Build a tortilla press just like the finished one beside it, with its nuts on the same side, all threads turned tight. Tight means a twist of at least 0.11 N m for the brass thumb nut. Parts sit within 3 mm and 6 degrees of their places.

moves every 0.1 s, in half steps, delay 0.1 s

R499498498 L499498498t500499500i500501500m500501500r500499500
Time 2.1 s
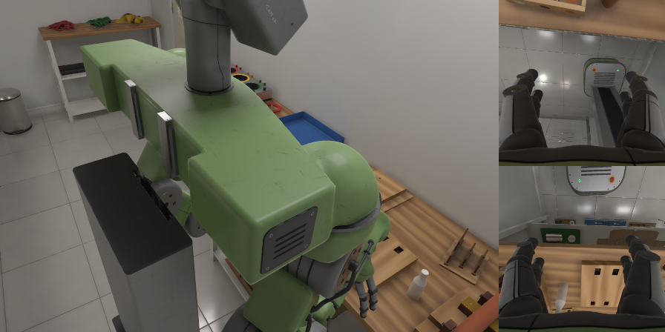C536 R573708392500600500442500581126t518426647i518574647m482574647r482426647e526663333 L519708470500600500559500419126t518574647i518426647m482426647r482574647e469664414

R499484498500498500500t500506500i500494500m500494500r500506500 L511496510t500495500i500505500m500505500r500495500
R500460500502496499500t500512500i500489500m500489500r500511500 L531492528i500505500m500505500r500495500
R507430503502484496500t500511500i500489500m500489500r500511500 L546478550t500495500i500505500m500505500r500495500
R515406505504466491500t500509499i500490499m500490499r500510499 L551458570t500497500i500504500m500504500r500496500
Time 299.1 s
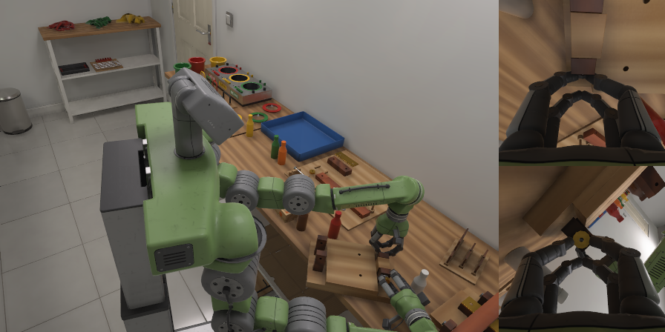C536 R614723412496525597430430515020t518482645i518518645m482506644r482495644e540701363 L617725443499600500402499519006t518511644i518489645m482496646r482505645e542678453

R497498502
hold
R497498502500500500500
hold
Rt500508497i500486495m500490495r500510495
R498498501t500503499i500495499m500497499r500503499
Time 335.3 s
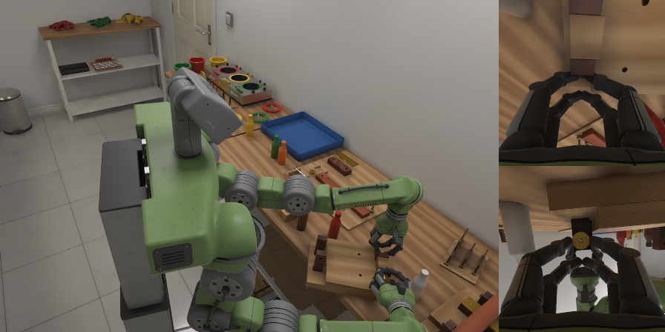C536 R612723413511533594405475520020t518481646i518517646m482506643r482494643e529708365 L617725443499600500402499518006t518511644i518489645m482496646r482505645e543679453

R517506497519500598500t500511496i500485494m500491496r500509496
R508504498513500569500t500509497i500486495m500493497r500507497 L497498502
R502500499506500534500t500510497i500484494m500491496r500509496
R498498501502500511500t501509497i500486495m500493497r500507497
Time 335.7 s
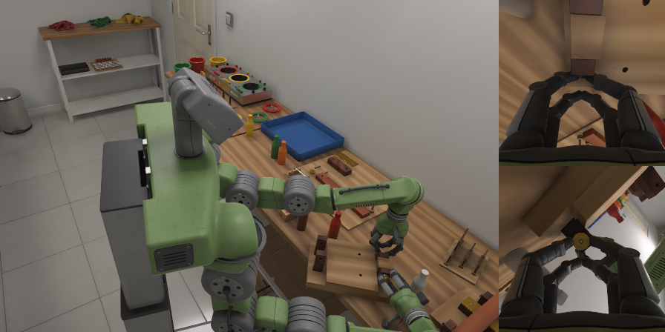C536 R614724413496524597430430514020t518481646i518517646m482506643r482494643e540701363 L617725443499600500402499518006t518511644i518489645m482496646r482505645e542679453

R497498502t501505499i500493498m500499500r500501500
R497498502500500500500
Rt500507498i500490497m500496499r500504499
Rt500506498i500492497m500496498r500504498
Rt500502499i500497499m500499499r500501499
R498496504499502491500t500499500i500501500m500501500r500499500
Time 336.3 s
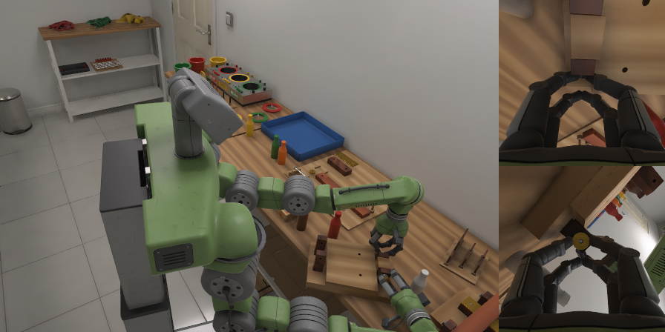C536 R614724413495524597431429514021t518481646i518518646m482506644r482493644e541701363 L617725443498600500402498518006t518511644i518489645m482496646r482505645e543679453

R490492503492502456500t500498500i500501500m500502500r500498500
R483490503481500418500t500498500i500502500m500502500r500498500
R477490504477500399500t500497500i500502500m500503500r500497500
R477492504478500401500t500502500i500501500m500508502r500493502
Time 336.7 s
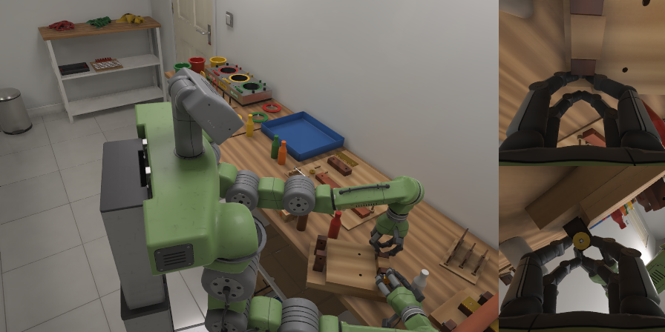C536 R613723413507532594409464519026t518478646i518520646m482508644r482491644e529708365 L617725443498600500402498518006t518511644i518489645m482496646r482505645e543679453

R483496503486500429500t500504501r500494503
R492496502494500462500m500505502r500495502e473512505
Rt500501499i500497499m500499500r500501500
R499498503502500508500t500509496i500484495m500485495r500515494
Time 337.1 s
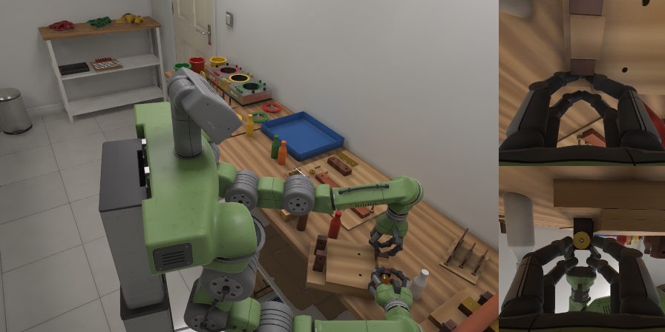C536 R611722413523534591403508521024t518481647i518521646m482515646r482485646e521712366 L617725443498600500402498518006t518511644i518489645m482496646r482505645e543678453

R505500501510500548500t500518491i500471487m500472486r500528486
R514502501517500583500t500525488i500464481m500467480r500532480
R518506499521500602500t500522490i500470484m500477486r500523486
R515510498522500599500t500519492i500474488m500481490r500519490
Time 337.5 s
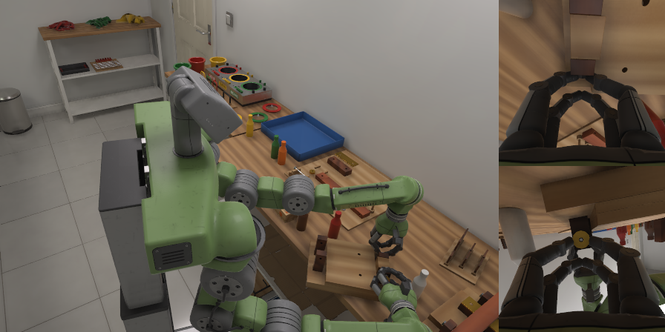C536 R613722413509532594408466520018t518483645i518517645m482505643r482495642e533705364 L617725443499600500402499518006t518511644i518489645m482496646r482505645e543678453

R509508499515500568500t501521490i500470485m500478487r500522487
R501504502506500534500t501523489i500467483m500474484r500525485
R497500502501500513500t501524488i500465481m500473483r500527483
hold
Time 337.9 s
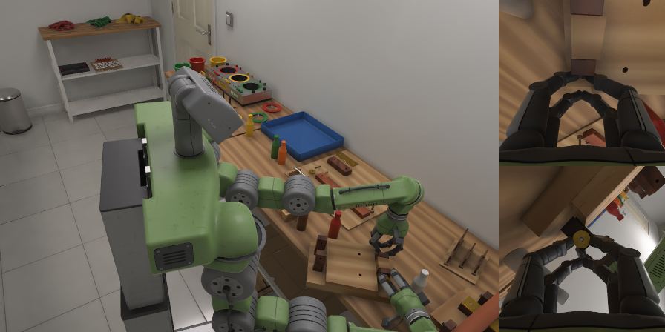C536 R615723413496524597431429515018t518483645i518517645m482505643r482495643e540701363 L617725443499600500402499518006t518511644i518489645m482496646r482505645e542679453

hold
R495500503501498497500t500519492i500473487m500479488r500521488
R493500504498498489500t500507498i500490497m500492497r500507497
R488496503491500454500t500499500i500501500m500501500r500499500
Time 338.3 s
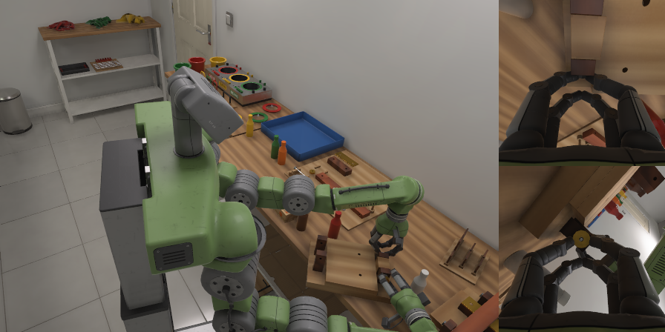C536 R614723413496524597430430514018t518483645i518517645m482505643r482495643e540701363 L617725443498600500402498518006t518511644i518489645m482496646r482505645e542678453

R481492504483500417500t500499500
R475492505478500397500t500498500i500500499m500501500r500499500e419540513
R477492504479500398500t500502500i500495499m500500501r500500501
R483494503486500429500t500513495i500481493m500486494r500513494
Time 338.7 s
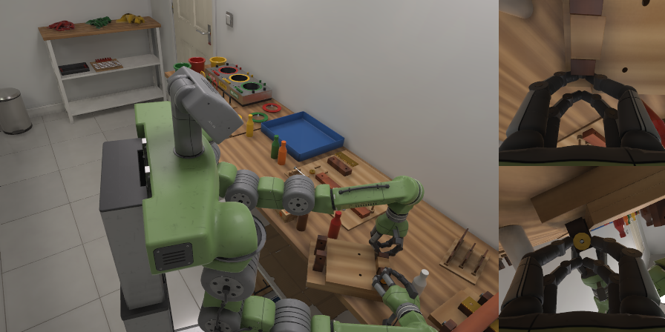C536 R611723413513533593403483520024t518480646i518520646m482508644r482493643e524709365 L617725443498600500402498518006t518511644i518489645m482496646r482505645e543679453

R492496502492500463500t500524489i500469485m500473484r500526485
Rt500526487i500466482m500470481r500529481
R500498500501500506500i500466482
R505500501511500545500r500528482
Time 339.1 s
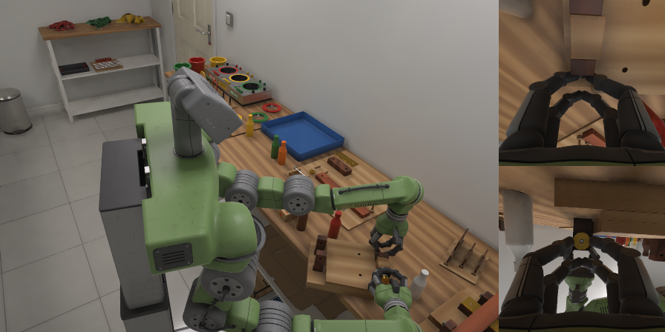C536 R610722414522534591402508520019t519483645i518518645m482505643r482495643e521711366 L617725443499600500402499518006t518511644i518489645m482496646r482505645e543679453

R514502501519500582500 Li500552448
R518504499521500602500
R516506500520500600500
R508504502513500569500
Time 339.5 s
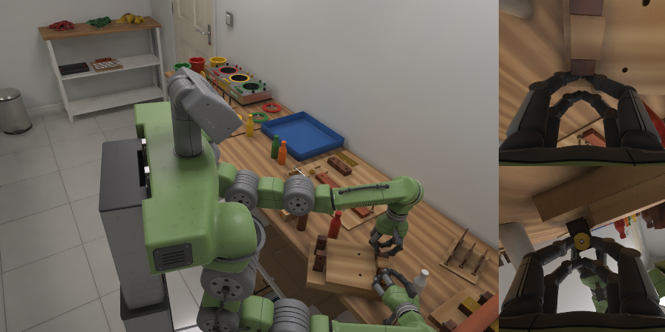C536 R613723413502529596415449517019t518483645i518518645m482505643r482495643e537703363 L617725443499600500402499518006t518511644i518489645m482496646r482505645e543679453

R501500502506500534500
R497500502503500512500
hold
hold
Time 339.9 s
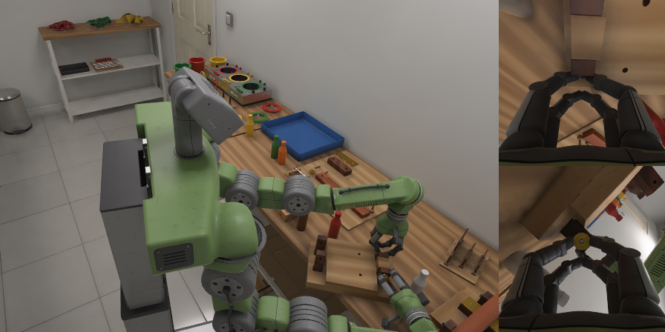C536 R614724413495524597430430514019t518483645i518518645m482505643r482495643e541701363 L617725443499600500402499518006t518511644i518489645m482496646r482505645e542679453

R497496502497502499500t500519492i500473488m500478487r500522487
R495496503496504493500t500507498i500490497m500492497r500508497
R489492504491502457500t500499500i500501500m500501500r500499500
R481490504481500418500t500499500r500499500
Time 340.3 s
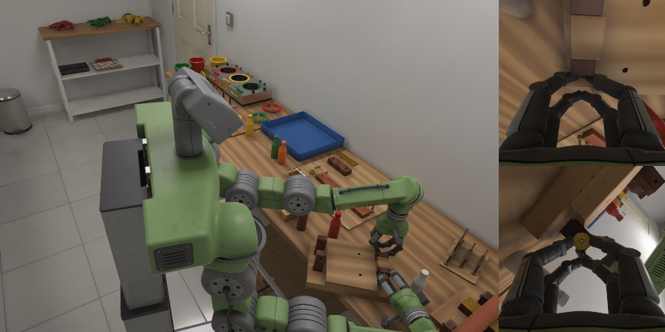C536 R614723413500527596422439517021t518482646i518519646m482506644r482494644e537703363 L617725443498600500402498518006t518511644i518489645m482496646r482505645e542679453

R477490504477500399500t500498499i500501500m500501499r500499499
R477492504478500401500t500502499i500496499m500499500r500501500
R484494505486500429500t500514495i500481493m500485493r500515493
R490498503492500463500t500523491i500469485m500473485r500527485
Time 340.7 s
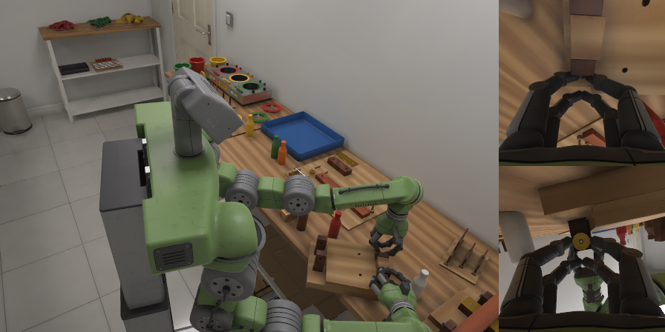C536 R610722414520535592402498522023t518480645i518519645m482507644r482493644e521712366 L617725443499600500402498518006t518511644i518489645m482496646r482505645e543679453

Rt500525489i500466482m500470481r500530481
R500498500501498506500
R507498500511498545500i500466482
R514502501520500584500
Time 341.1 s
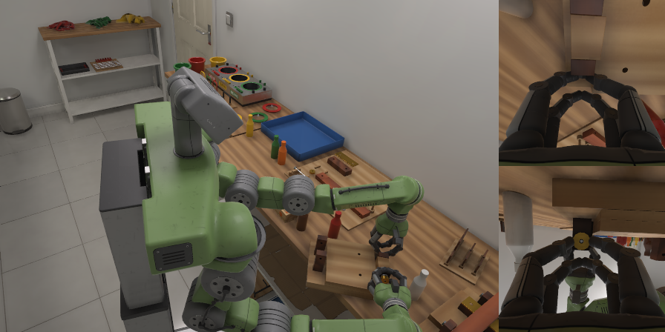C536 R611722414518534592402494521019t519483645i518517645m482505643r482495643e524711366 L617725443499600500402499518006t518511644i518489645m482496646r482505645e543679453

R516504500524500602500t500524488
R514506501522500599500
R508504502513500569500
R501500502506500534500
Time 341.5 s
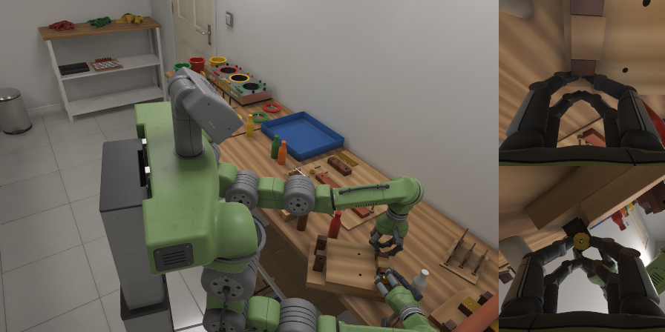C536 R614723413499526597425436516019t518483645i518517645m482505643r482495643e539703363 L617725443499600500402498518006t518511644i518489645m482496646r482505645e542679453

R497500502503500512500
R497498502
hold
hold
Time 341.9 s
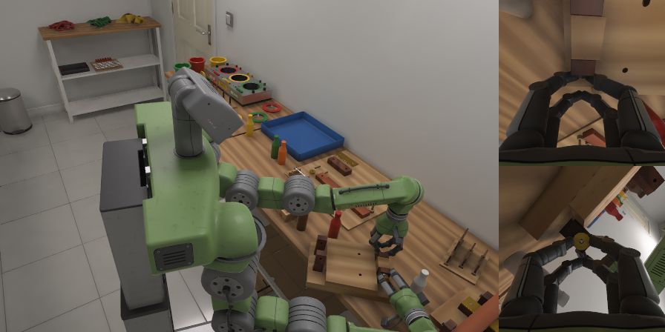C536 R614723413496524597431429515019t518483645i518517645m482505643r482495643e540702363 L617725443498600500402498518006t518511644i518489645m482496646r482505645e542679453

R498498504t500518492i500474488m500477487r500522487
R498498504498500492500t500506498i500490497m500492496r500508496
R492494502491500457500t500499500i500500501m500501500r500499500
R483490503484500419500t500499500i500501500r500499500
R478490506479500398500t500498500i500501500m500501500r500499500
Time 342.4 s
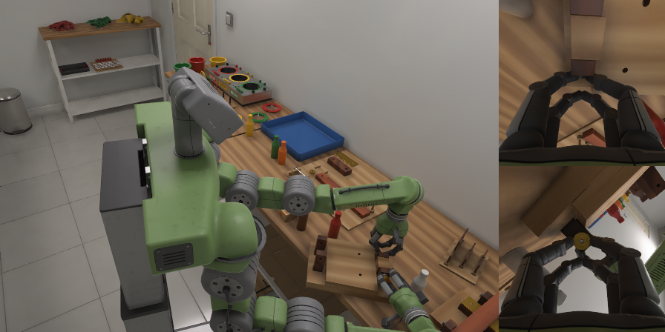C536 R614723413502529596417446518022t518481646i518519646m482507644r482494644e533706364 L617725443498600500402498518006t518511644i518489645m482496646r482505645e542679453

R478492506478502401500t500502500i500495499m500499501r500500501
R483496503486500429500t500513496i500480493m500485494r500514494e442528509
R489498502492500463500t500522490i500467484m500473483r500527484
Rt500525488i500465481m500470480r500530480
